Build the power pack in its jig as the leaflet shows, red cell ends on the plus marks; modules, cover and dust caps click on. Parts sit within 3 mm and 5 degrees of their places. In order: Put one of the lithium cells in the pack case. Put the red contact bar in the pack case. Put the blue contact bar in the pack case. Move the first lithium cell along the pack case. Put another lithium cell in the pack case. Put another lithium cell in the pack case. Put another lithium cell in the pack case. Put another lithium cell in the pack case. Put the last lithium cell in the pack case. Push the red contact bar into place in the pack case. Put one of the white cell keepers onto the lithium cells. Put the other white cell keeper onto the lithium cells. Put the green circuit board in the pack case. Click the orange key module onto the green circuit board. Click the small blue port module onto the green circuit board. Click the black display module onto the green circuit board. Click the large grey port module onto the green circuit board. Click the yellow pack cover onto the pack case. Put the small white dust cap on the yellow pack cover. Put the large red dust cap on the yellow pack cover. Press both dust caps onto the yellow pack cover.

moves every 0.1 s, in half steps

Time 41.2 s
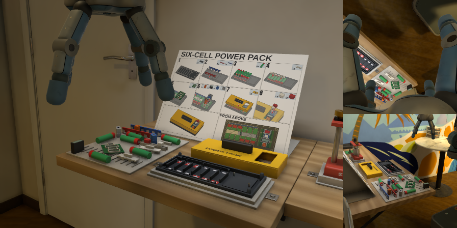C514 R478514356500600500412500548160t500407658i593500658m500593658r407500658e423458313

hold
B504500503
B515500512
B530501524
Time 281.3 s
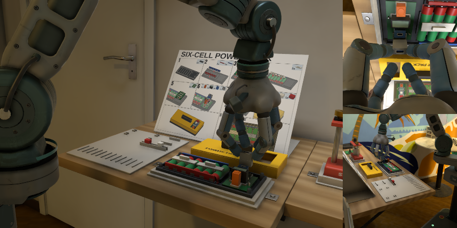C514 R543553401509598516474487596028t500472656i528500657m500519653r481500653e474465367

R500500500i490497496
Ri490497496
R500502500i491497496
R501510498499504502500i491497496
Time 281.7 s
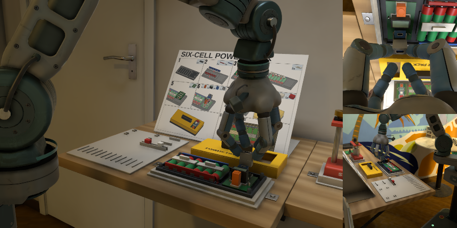C514 R543554401509598516474487596028t500472656i528500656m500519653r481500653e474465367

R501520498497506503500i491497496
R504524501487504509500i491497497
R505522506479502513500i491497497
R503518505484502510500i491497497
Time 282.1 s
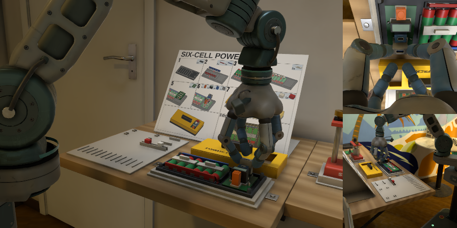C514 R544559402503600507477494597028t500472656i529500656m500519653r481500653e478469371

R499510502493500504500i490497496
R499504502i490497496
R502502507501500498500i490497496
R499500502508500494500i490497496
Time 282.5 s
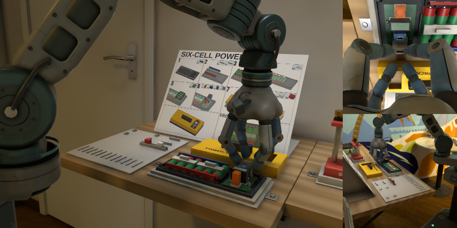C514 R544560402503600506477495597028t500472656i528500656m500519653r481500653e480470373

R496496493516500490500i490497496e484484464
R495498490516500490500i491497496
R495502494511500493500i491497496
R496502499505500497500i491496497
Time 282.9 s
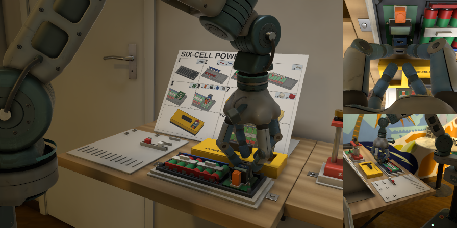C514 R543560401509599515477488597028t500472656i528500656m500519653r481500653e476467367

Ri491496497
Ri491496497
Ri490497497
Rt500505499i492497498m500502501r499500501
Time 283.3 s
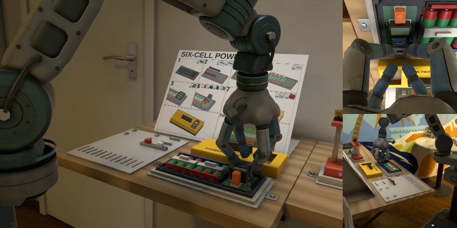C514 R543559401509598515477487596028t500472656i529500657m500519653r481500653e476467367

Rt500503499i495497498m500504501r497500501
Rt500502499i496497498m500505502r495500502
R500504500i497498499m500505502r495500502
Rt500502500i497498499m500504502r496500502
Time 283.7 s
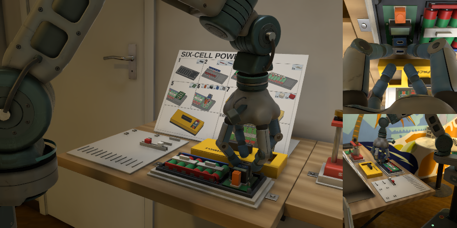C514 R543560401509598515477487596033t500472656i529500657m500524655r477500655e476467367

R500506500t500501500i498498499m500503501r497500501
R500508500i498498500r497500501
Ri498499500m500502501
Rt500501500i498499500
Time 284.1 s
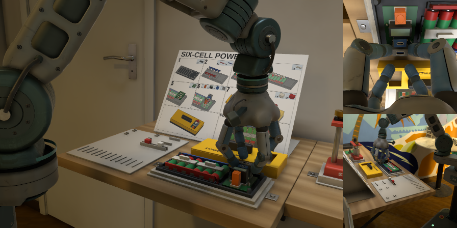C514 R543561401508599515477487597037t500471657i530500657m500527656r473500656e477467367

Ri498499500
Ri498499499m500501500
Ri498499499
Ri498499499r499500500
Rt500504499i493498498m500496499r503500499
Rt500514494i477499490m500480491r519500491
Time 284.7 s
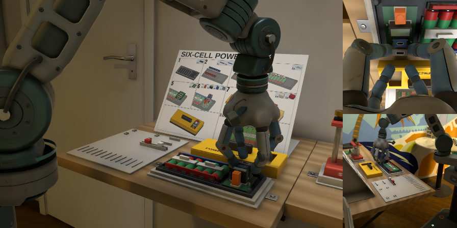C514 R543561401509599515477487597035t500472657i529500657m500526656r475500655e477467367

Rt500525487i462499477m500465479r535500479
Rt500531481i454499467m500462472r538500472
R500500500i455499467m500476481r524500481
R500508500t500529483i455499467m500478483r522500483
